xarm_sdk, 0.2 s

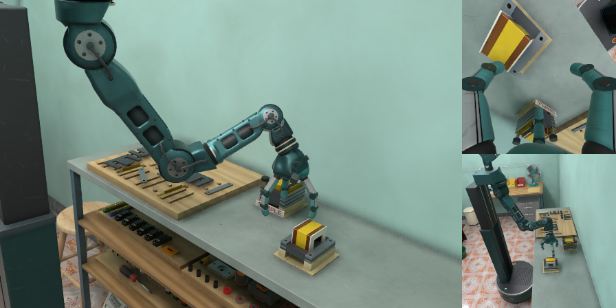R 494 -243 114, 1 -1 -100, -33 94 -1, 119, tips 0 -71 153, 57 33 153, -57 33 153. Base. Camera -315 -943 665, 61 71 -36, 77 -64 5
arm.set_servo_cartesian([494.2, -243.2, 114.1, -179.5, 0.1, -160.7])
arm.set_gripper_position(686)
arm.move_thumb(0.0, -71.4, 152.9)
arm.move_index(57.4, 33.1, 152.5)
arm.move_middle(-57.3, 33.1, 152.5)
base.move(0.0, 0.0, 0.0)

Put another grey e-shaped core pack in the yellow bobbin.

arm.set_servo_cartesian([493.0, -181.9, 115.8, -179.8, 0.0, -151.6])
arm.set_gripper_position(599)
arm.move_thumb(0.0, -67.5, 152.8)
arm.move_index(47.5, 27.2, 152.5)
arm.move_middle(-47.4, 27.1, 152.6)
